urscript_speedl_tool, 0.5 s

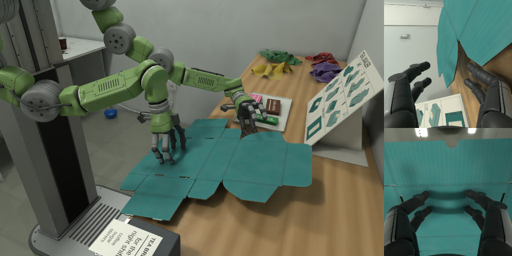R -54 502 690, 22 97 -9, 37 0 93, 69, tips 18 -43 147, 18 42 147, -18 43 146, -18 -43 146. L 227 448 766, 21 18 -96, 1 98 19, 70, tips 18 43 147, 18 -43 147, -18 -43 147, -18 43 147. Base. Camera 1317, 1 51 86, 100 -2 0

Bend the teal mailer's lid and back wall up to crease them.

speedl(in_tool([-0.001, 0.000, 0.001, 0.00, 0.00, 0.00]), a=5) # right
rq_move(111) # right
set_thumb([0.000, 0.000, 0.000]) # right
set_index([0.000, 0.002, 0.001]) # right
set_middle([0.000, 0.000, 0.000]) # right
set_ring([0.000, -0.002, 0.002]) # right
speedl(in_tool([0.013, -0.016, 0.079, 0.00, -0.02, -0.08]), a=5) # left
rq_move(114) # left
set_thumb([0.000, 0.000, 0.000]) # left
set_index([0.000, 0.000, 0.000]) # left
set_middle([0.000, 0.000, 0.000]) # left
set_ring([0.000, 0.000, 0.000]) # left
set_base([0.000, 0.000, 0.000])
